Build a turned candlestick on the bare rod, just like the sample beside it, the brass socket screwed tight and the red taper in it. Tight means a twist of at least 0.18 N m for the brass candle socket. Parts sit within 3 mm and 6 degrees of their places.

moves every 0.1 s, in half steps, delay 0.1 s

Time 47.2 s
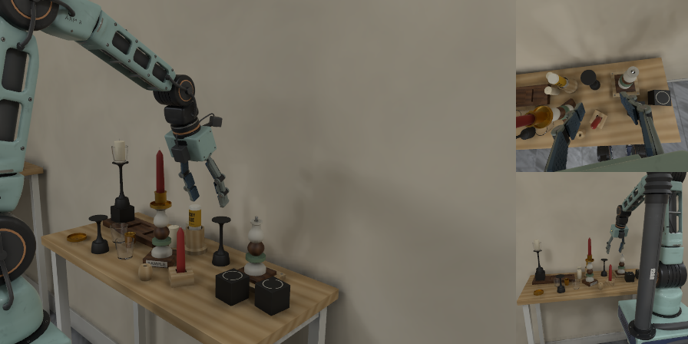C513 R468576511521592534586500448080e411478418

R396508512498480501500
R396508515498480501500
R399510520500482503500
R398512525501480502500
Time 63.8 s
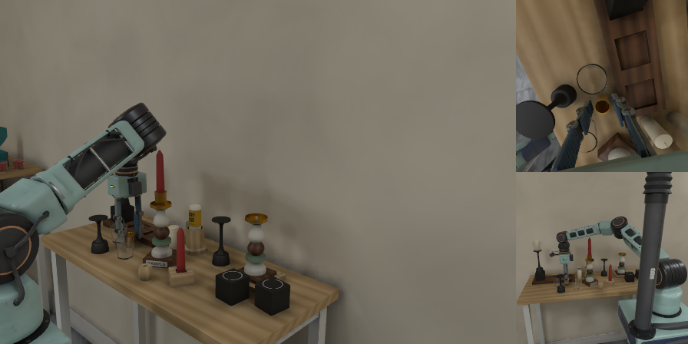C513 R406621560500600499567501574044e437533480

R500500500500500500460
R500500500500500500460
R500500500500500500460
R500500500500500500467
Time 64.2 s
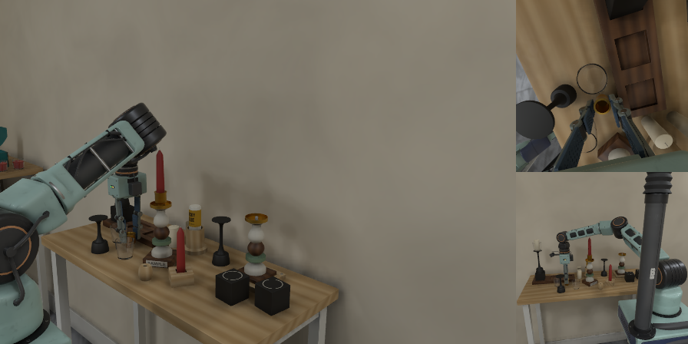C513 R406622560500600499567501574031e438533480

hold
hold
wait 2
R500474500
R500444500
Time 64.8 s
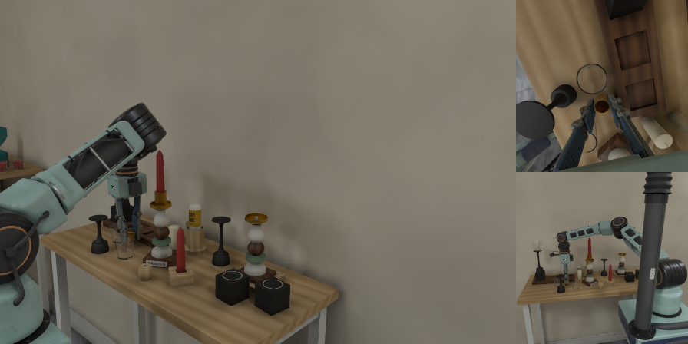C513 R406622560500600499567501574030e438533480

R500420500
R500412500
R500402500500496500500e488470489
R503396500500494500500e486472490
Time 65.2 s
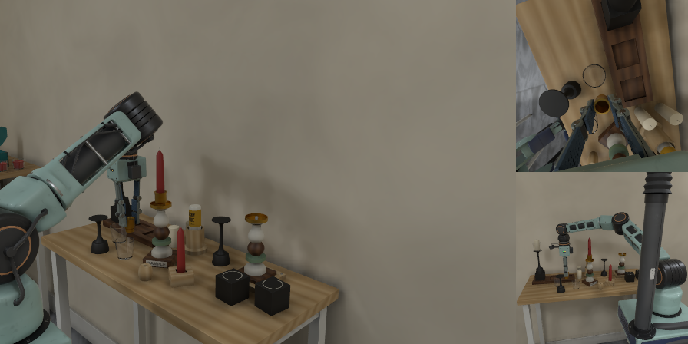C513 R406607560500600500567500574030e436527478

R523400498500494500500e491472487
R545408495500494500500e500476486
R572426491500486500500
R586444491499476498500
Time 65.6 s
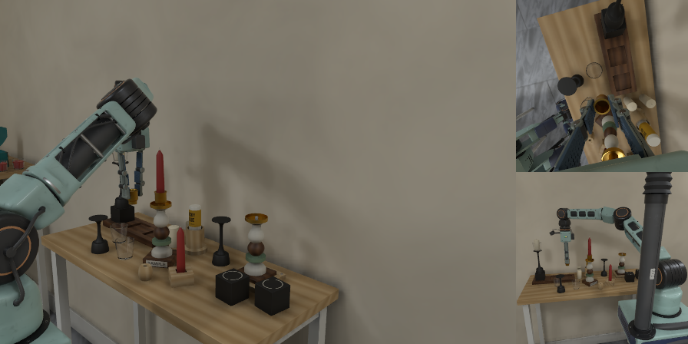C513 R411585560500600500564500577030e434521475

R596458491499474498500
R600464489500476500500
R603468486500478500500
R603470484499478498500
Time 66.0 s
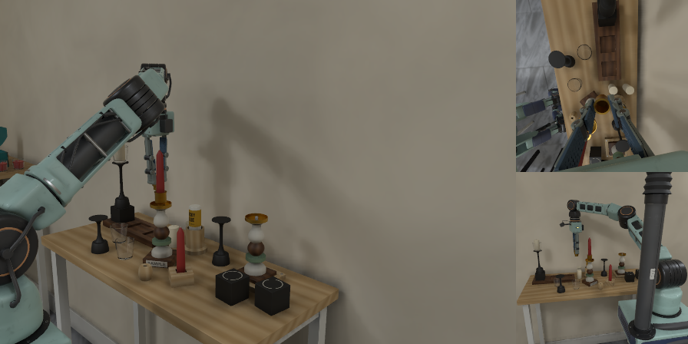C513 R431575557500600500549500587030e440519471

R600474479499476498500
R601476470499476498500
R600478461500478500500e539504475
R594478453500478500500
